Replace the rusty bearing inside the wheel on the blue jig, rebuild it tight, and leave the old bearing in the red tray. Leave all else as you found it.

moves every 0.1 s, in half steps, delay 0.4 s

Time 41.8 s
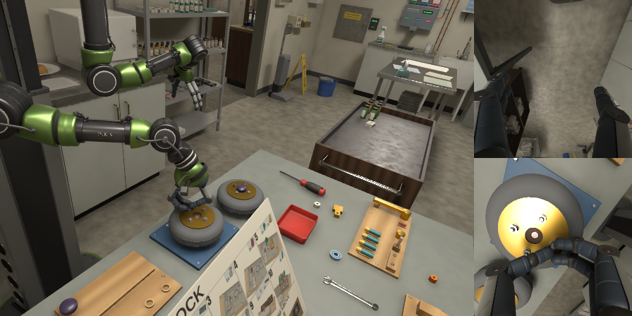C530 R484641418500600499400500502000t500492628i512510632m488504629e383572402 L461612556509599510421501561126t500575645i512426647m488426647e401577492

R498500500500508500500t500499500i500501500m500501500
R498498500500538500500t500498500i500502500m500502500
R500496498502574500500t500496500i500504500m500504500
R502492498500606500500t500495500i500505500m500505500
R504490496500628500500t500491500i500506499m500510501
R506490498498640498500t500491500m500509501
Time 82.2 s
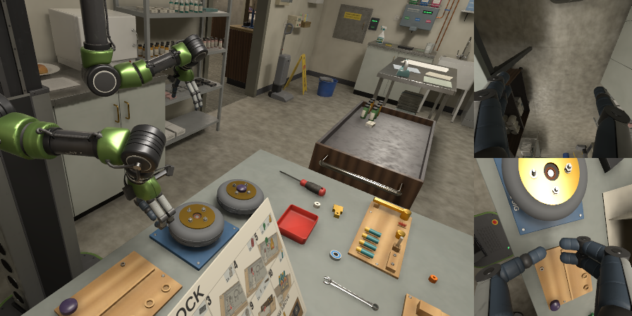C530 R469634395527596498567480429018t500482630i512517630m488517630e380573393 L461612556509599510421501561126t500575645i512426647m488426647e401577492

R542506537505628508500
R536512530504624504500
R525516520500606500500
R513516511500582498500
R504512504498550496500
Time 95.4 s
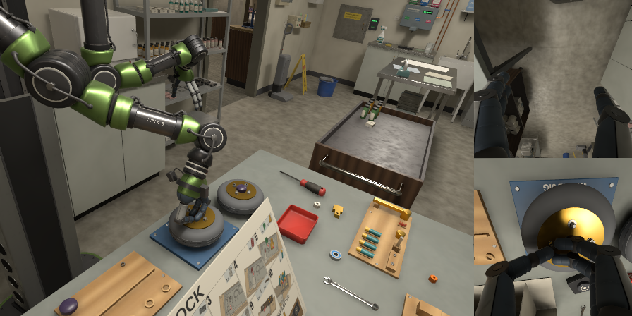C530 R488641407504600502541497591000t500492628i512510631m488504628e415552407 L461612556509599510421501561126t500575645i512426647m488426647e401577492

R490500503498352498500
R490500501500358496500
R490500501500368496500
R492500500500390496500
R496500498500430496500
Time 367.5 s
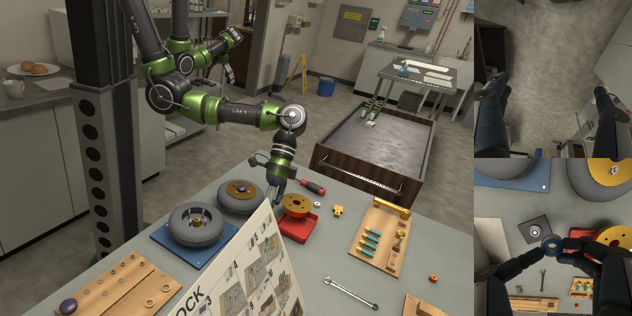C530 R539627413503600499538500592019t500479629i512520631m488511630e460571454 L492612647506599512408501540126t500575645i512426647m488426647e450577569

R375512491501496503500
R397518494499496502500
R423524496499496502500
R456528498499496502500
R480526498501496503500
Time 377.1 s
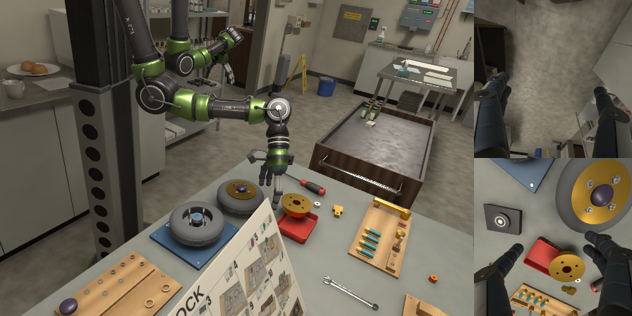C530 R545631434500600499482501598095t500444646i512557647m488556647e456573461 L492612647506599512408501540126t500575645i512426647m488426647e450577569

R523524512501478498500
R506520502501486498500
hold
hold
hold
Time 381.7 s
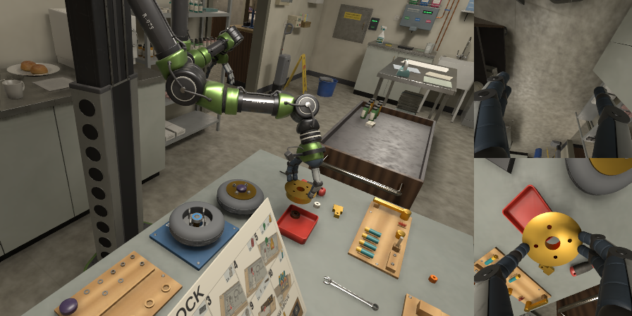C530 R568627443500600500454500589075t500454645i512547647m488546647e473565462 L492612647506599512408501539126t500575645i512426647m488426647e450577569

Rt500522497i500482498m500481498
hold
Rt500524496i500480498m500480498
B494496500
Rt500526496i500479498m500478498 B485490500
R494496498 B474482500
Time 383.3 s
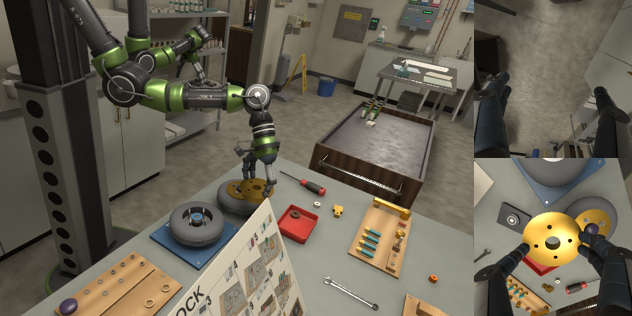C530 R528621428500600500455500589075t500454645i512547647m488546647e437565449 L453612631507599512408501540126t500575645i512426647m488426647e414577555

Rt500536491i500470495m500469495 B488491500
hold
Rt500538490i500469494m500468494
hold
Rt500540489i500467494m500467494
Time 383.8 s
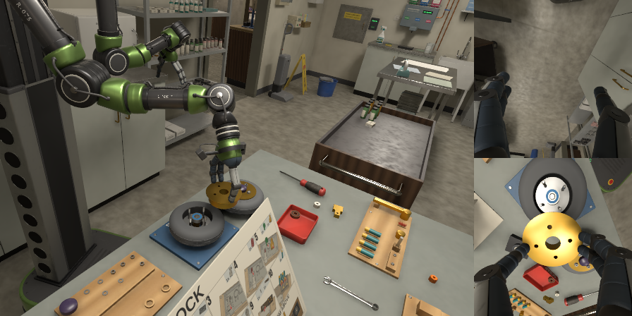C530 R506621420501600500455500589075t500454645i512547647m488547647e414565440 L432611623507599512408502540126t500575645i512426647m488426647e392577547

hold
Rt500541488i500466493m500465493
hold
Rt500543487i500464493m500464492
hold
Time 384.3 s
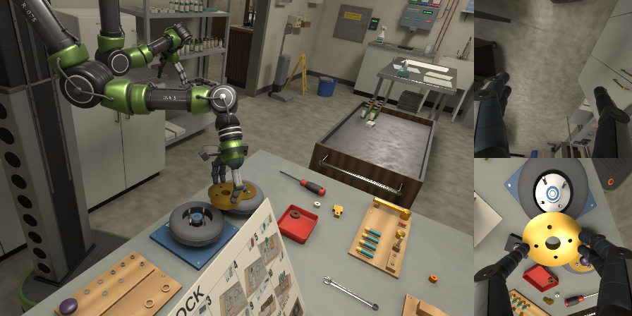C530 R509622421500600500455500589075t500455645i512547647m488547647e413565439 L434612624506599512408501540126t500575645i512426647m488426647e391577547

hold
hold
hold
R485496495500492500500
R476498490500482500500
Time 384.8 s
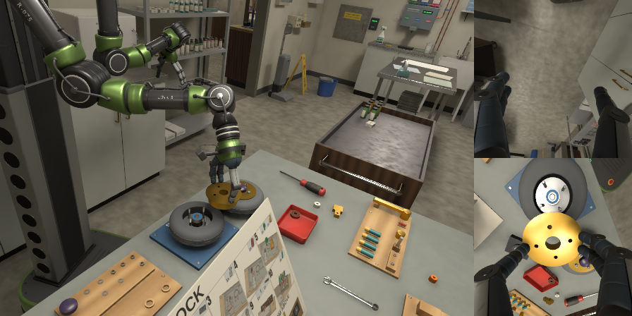C530 R507622420500600500455500589075t500455645i512547647m488547647e413565439 L433612623507599512408501540126t500575645i512426647m488426647e390577546

R461502483500470500500
R450504480500460500500
R435508475499454502500
R428508470499454502500
R437510475500460500500
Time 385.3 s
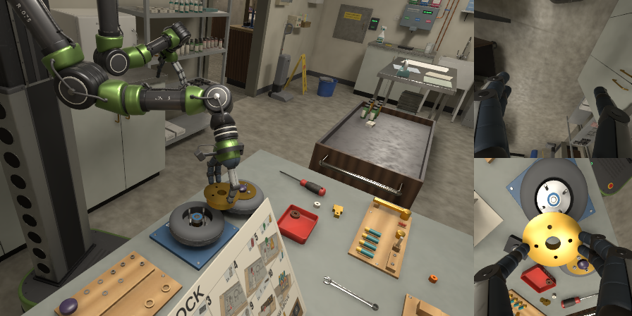C530 R505622419500600500450500586075t500455645i512547647m488547647e411566439 L433612624507599512408501540126t500575645i512426647m488426647e390577546

R452510480500468500500
R470512488
R485512493
R492508498500498500500
hold
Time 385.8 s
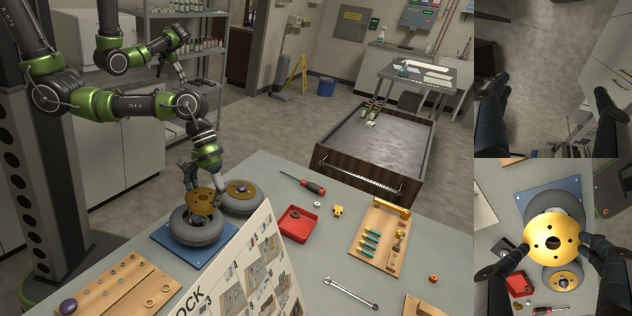C530 R493624414499600500425500566075t500455645i512547647m488547647e396573438 L433612624507599512408501540126t500575645i512426647m488426647e391577546

hold
hold
R498500499
R500504500499500502500
R502508501
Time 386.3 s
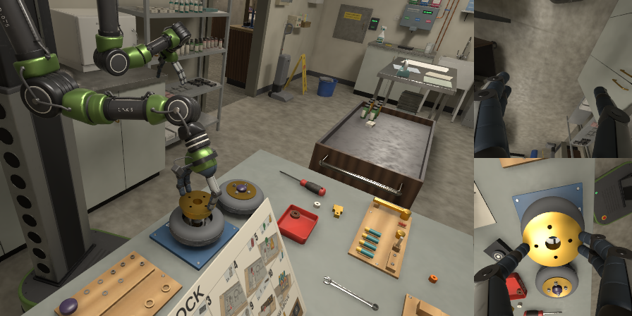C530 R490626413499600500421499562075t500455645i512547647m488547647e391574437 L433612624506599512408501540126t500575645i512426647m488426647e391577546

R500508500
R500506500
R498506499
R496506501
R496504501
R496506499
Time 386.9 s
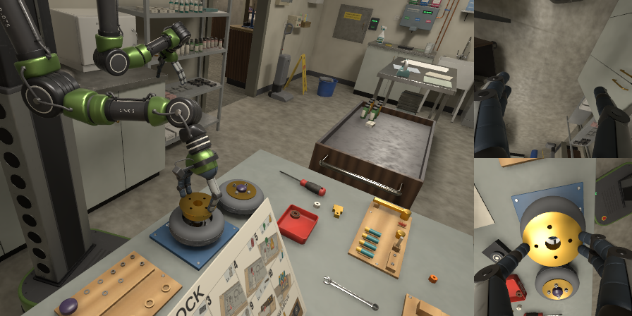C530 R491628413498600499422499562075t500455645i512547647m488547647e392574437 L433612624507599512408501540126t500575645i512426647m488426647e391577546

R498506499
R498508499
R498508499
R498508499
R498508499
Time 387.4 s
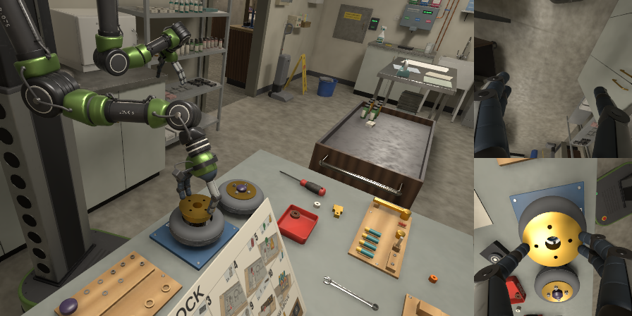C530 R490630413498600499422499562075t500455645i512547647m488547647e392574437 L433612624507599512408501540126t500575645i512426647m488426647e391577546

R498506499
R498504499
R498502499
hold
hold
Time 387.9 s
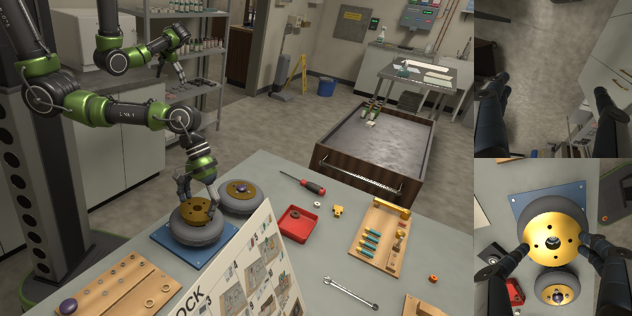C530 R491632413498600499422499562075t500455645i512547647m488547647e392574437 L433612624507599512408501540126t500575645i512426647m488426647e391577546

R497500501
hold
R496500501
R496500499
hold
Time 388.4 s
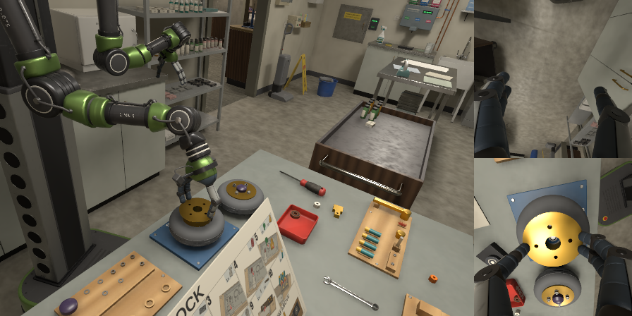C530 R491633413498600499422499562075t500455645i512547647m488547647e392574437 L433612624507599512408501540126t500575645i512426647m488426647e391577546

hold
R498502499
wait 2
R498506499
R498510499
R496514499
R496516499
R496520499
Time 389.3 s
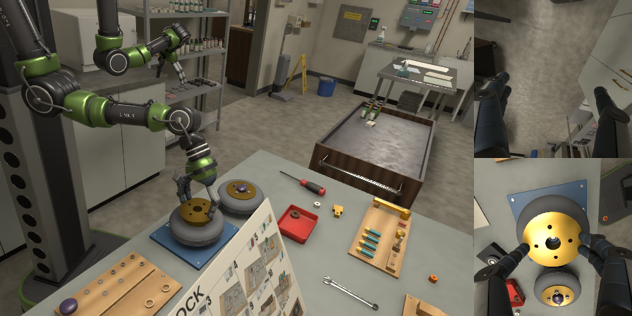C530 R491633413498600499422499562075t500455645i512547647m488547647e392574437 L433612624507599512408501540126t500575645i512426647m488426647e391577546

R496524499
R494526498
R494528498
R494532498
R494534498
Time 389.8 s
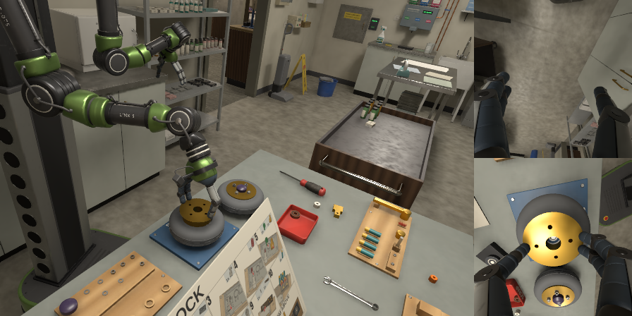C530 R491633413499600499422499562075t500455645i512548647m488547647e393574437 L432612624507599512408501540126t500575645i512426647m488426647e391577546

R494536498
R494536498
R492536499
R492536499
R492538499
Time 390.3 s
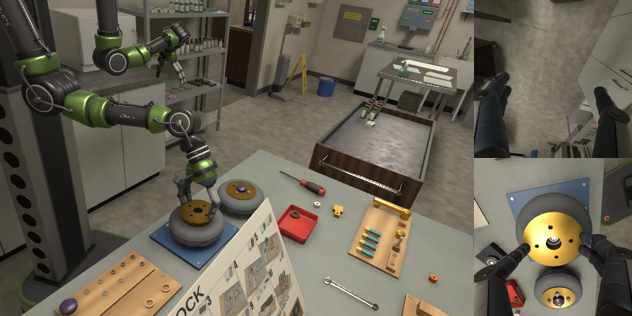C530 R491634413499600499421500562075t500456645i512548647m488548647e393574437 L432612624507599512408501540126t500575645i512426647m488426647e391577546

R494538500
hold
hold
hold
hold
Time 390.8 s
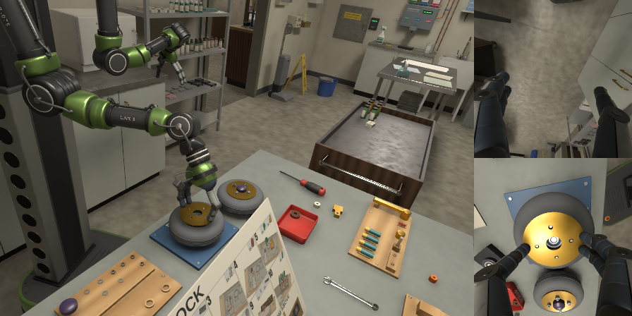C530 R491637413499600499421500562075t500456644i512548647m488548647e393574437 L432612624507599512408501540126t500575645i512426647m488426647e391577546

R494528500
R494530500
R494534500
R494534500
R494534500
hold
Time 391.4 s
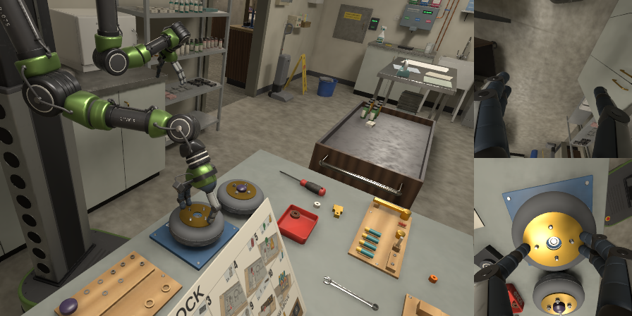C530 R491638413499600499422500562075t500456644i512549647m488548647e393574437 L432612624507599512408501540126t500575645i512426647m488426647e391577546

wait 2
R494524500
R492514499
R494504500
R494496500
R494494500
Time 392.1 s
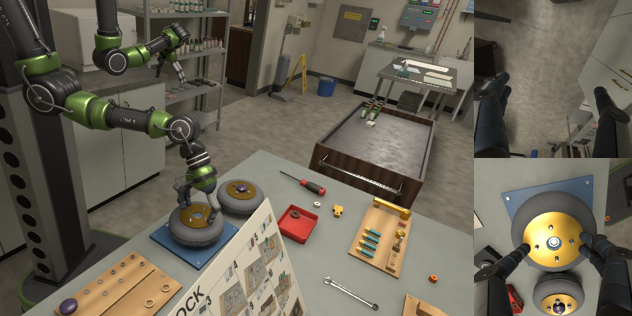C530 R491639413499600499421499562075t500456644i512549647m488548646e394573437 L432612624507599512408501540126t500575645i512426647m488426647e391577546

hold
hold
hold
hold
hold
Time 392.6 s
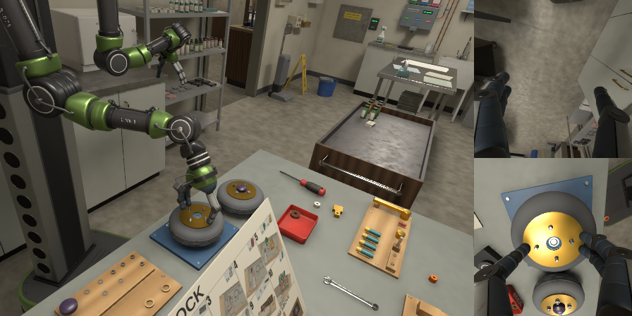C530 R491639413498600500422499562075t500456644i512548647m488548646e393574437 L433612623506599512408501540126t500575645i512426647m488426647e391578547

Rt500538491i500467495m500466495
Rt500519499i500483500m500482500
Rt500495502i500502501m500502501
Rt500487501i500509500m500510500
R496498499t500485500i500512499m500512499
Rt500486499i500509499m500509499
Rt500495499i500503499
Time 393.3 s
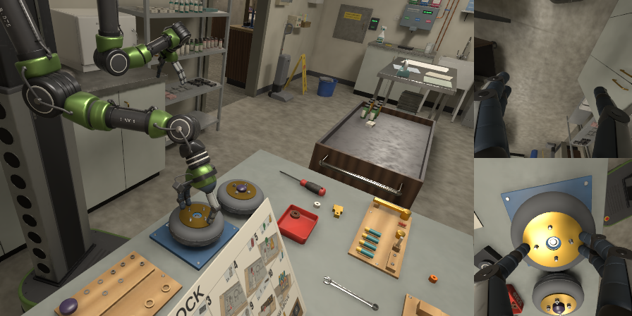C530 R491638413498600499421499562075t500455645i512547647m488547647e392574437 L433612624507599512408501540126t500575645i512426647m488426647e391577546

Rt500500499
Rt500502500
Rm500499500
hold
hold
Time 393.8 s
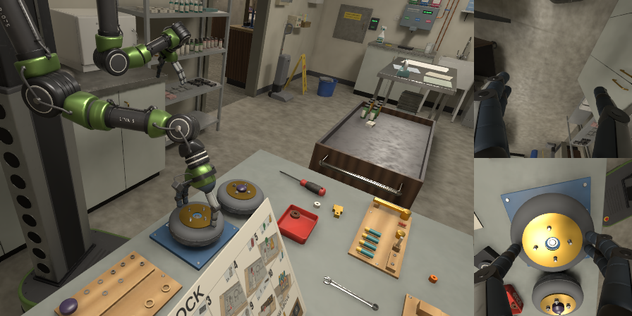C530 R490638413498600499422499562100t500440645i512557647m488557646e392574437 L433612624507599512408501540126t500575645i512426647m488426647e391577546

hold
R498498499
R498494499
R498490499
R498484499
R498476499
R498466499
R498458499
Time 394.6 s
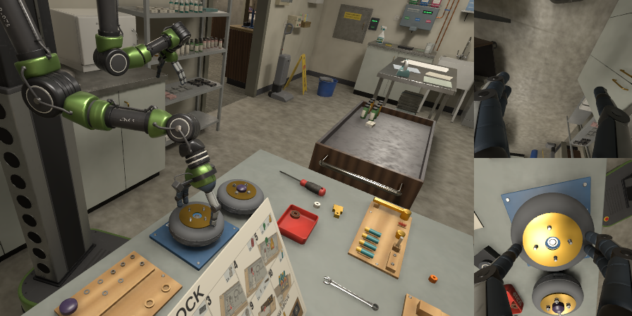C530 R490638413498600499422499562098t500441645i512557646m488557646e392574437 L433612624507599512408501540126t500575645i512426647m488426647e391577546

R498462499
hold
hold
hold
R498498499
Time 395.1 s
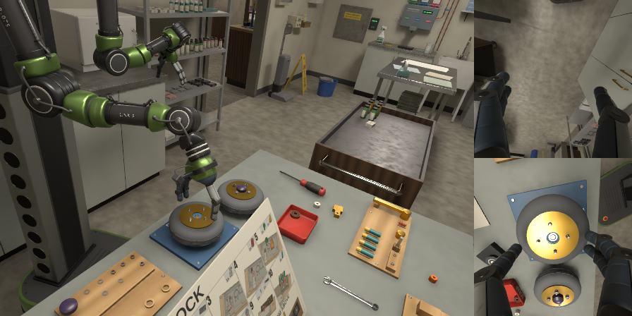C530 R490632413498600499422499562098t500441645i512557646m488557646e392574437 L433612624507599512408501540126t500575645i512426647m488426647e391577546

hold
Rm500501500
Rt500498501i500503501m500503501
Rt500492501i500508501m500508501
Rt500487501i500513501m500513501
Rt500486500i500513500m500513500
Rt500491499i500509499m500509499
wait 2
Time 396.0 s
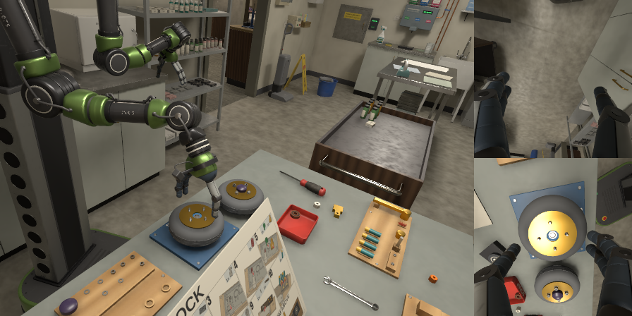C530 R490630413498600499422499562109t500436646i512562647m488562647e392574437 L433612624507599512408501540126t500575645i512426647m488426647e391577546

hold
R485498487500514500500t500504500i500496500m500496500
R470498469500532500500t500512500i500488500m500488500
R444500444501556498500t500512500i500488500m500488500
R425500425499574497500t500511500i500489500m500489500
R406502407498586499500t500511500i500489500m500489500
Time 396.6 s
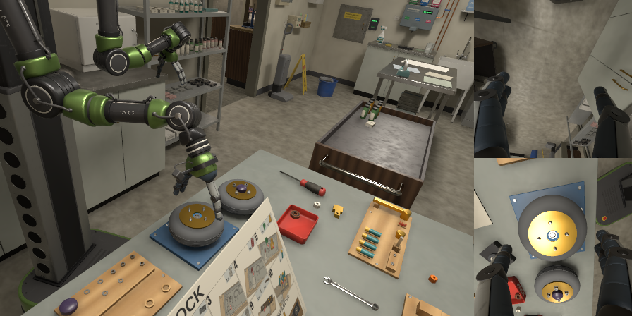C530 R490630413498600499422499562126t500425646i512574646m488574647e392574437 L433612624507599512408501540126t500575645i512426647m488426647e391577546

R397500395498592499500t500511500i500489500m500489500
R389502389498592499500t500511500i500489500m500489500
R388502386498592499500t500510499i500489498m500489498
R388502386498592499500t500511495i500488494m500489494
R388500386499592502500t500511491i500488489m500488489
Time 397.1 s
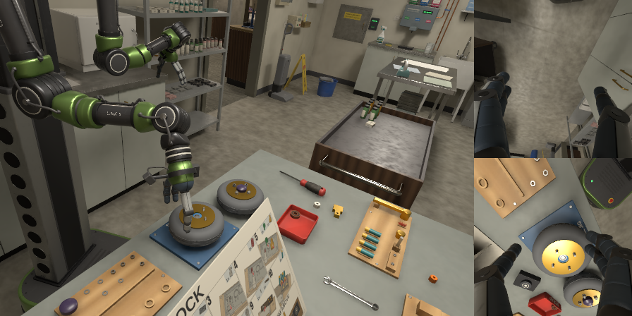C530 R477630399499600500458500591096t500442646i512556647m488556647e387575437 L433612624507599512408501540126t500575645i512426647m488426647e391577546

R388502386499592502500t500513485i500487486m500487486
R391508389499592502500t500512488i500489489m500489489
R403540404499592502500t500511492i500490494m500489494
R422572422500592500500t500510497i500491498m500490498
R452592453500590500500t500510499i500488500m500487500
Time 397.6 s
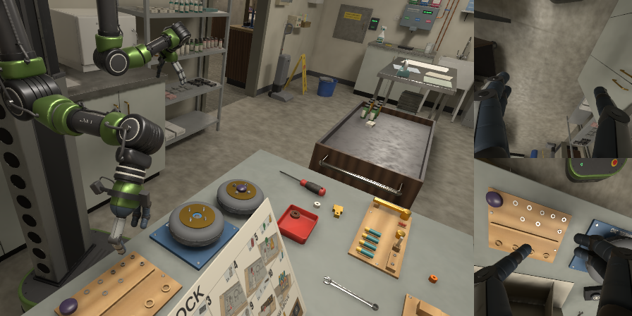C530 R454630375500600500525500597060t500460640i512537639m488537639e382576434 L433612624507599512408501540126t500575645i512426647m488426647e391577546

R476590477498588499500t500503499i500498499m500498499
R492572493497576501500t500512494i500492496m500492496
R496552499499560502500t500505500i500495500m500496500
R497528501499536502500i500496501
R497512501t500499502i500500501m500500501
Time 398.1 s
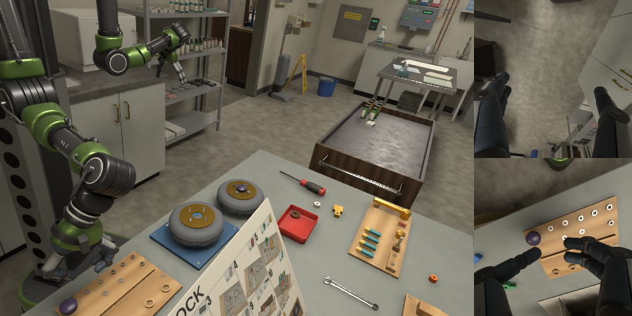C530 R437642358501600501580499560027t500476630i512521631m488520631e385574425 L433612623507599512408501540126t500575645i512426647m488426647e391577547

Rt500511494i500492496m500492496
Rt500500501i500499500m500499500
Rt500506497i500495498m500495498
Rt500495503i500503502m500503502
Rt500497502
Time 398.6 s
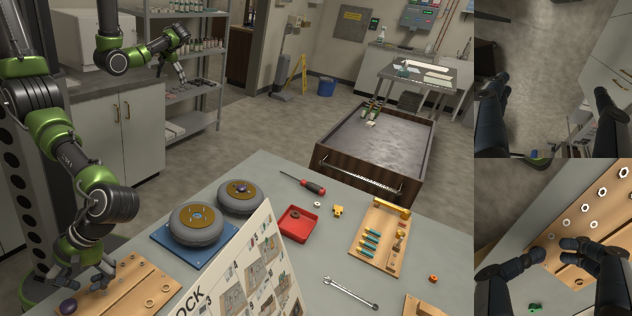C530 R437651358499600500595501530017t500482629i512517630m488516630e392571419 L433612623507599512408501540126t500575645i512426647m488426647e391577546

Ri500503502
R499500502m500502501
hold
R499500502
hold
hold
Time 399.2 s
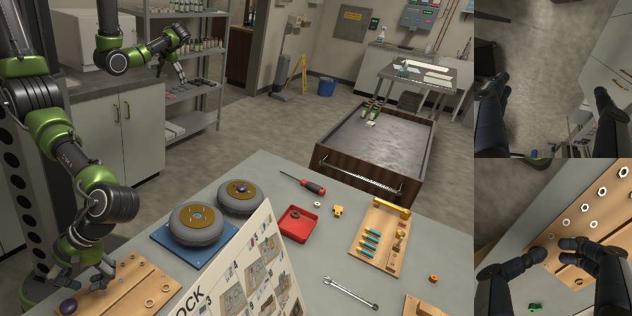C530 R437651358500600500595501530015t500483629i512516630m488515630e392571418 L433612623507599512408501540126t500575645i512426647m488426647e391577546

R497508501501500498500
R497516503501500496500
R494526504502500494500
R494530504
R495528503501500496500
R497522501
R500516500
hold
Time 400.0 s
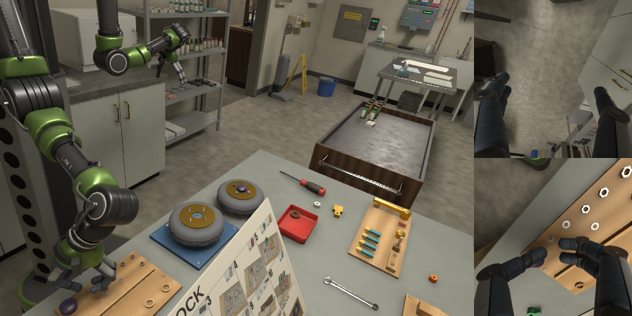C530 R437654358501600500595499530015t500483629i512516630m488516630e392571418 L433612623507599512408501540126t500575645i512426647m488426647e391577546

R499506502
Rt500499501
hold
Rt500499502
hold
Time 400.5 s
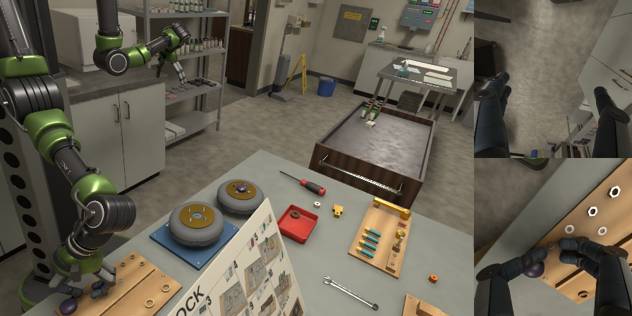C530 R437658358503600501595497530015t500484629i512516630m488516630e393571417 L433612624507599512408501540126t500575645i512426647m488426647e391577546

Rt500498502
R497506501t500504501i500495500m500495500
hold
Ri500495500m500495500
Rt500504501i500495500m500495500
Rt500503501i500495500m500495500
Rt500503501i500495500m500495500
Rt500499501i500499500m500498500
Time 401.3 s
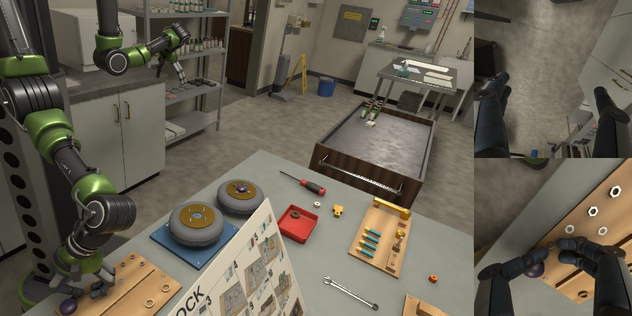C530 R436658358502600501595497530009t500486628i512513631m488513631e393571417 L433612624507599512408501540126t500575645i512426647m488426647e391577547

Rt500501500i500498498m500500499
Rt500502499i500497498m500500499
hold
Rm500499499
hold
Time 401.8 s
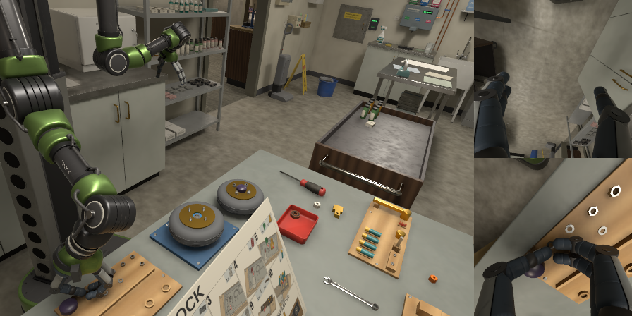C530 R436658358503600501595497530001t500490628i512509631m488507631e393571417 L433612624507599512408501540126t500575645i512426647m488426647e391577547

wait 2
R499502502
R499498502
R499494502
R499490502
R497486501
R497480501
R497474501
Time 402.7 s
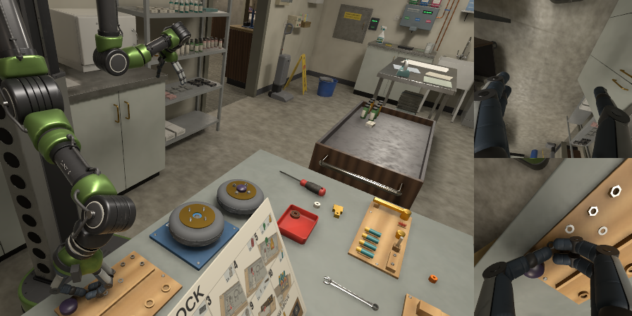C530 R437658358503600501595497530001t500490628i512509631m488506629e393571417 L433612623507599512408501540126t500575645i512426647m488426647e391577547

R497468501
R498460499
R497456501
R498466499
R497482501
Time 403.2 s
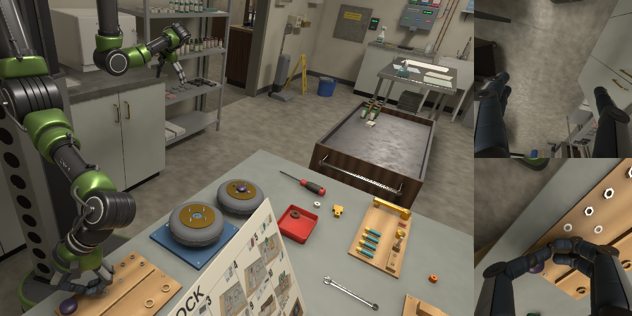C530 R437655358503600501595497530001t500490629i512509631m488506629e391571419 L433612623507599512408501540126t500575645i512426647m488426647e391577546

hold
hold
hold
R498480499500496500500
R501460503500492500500
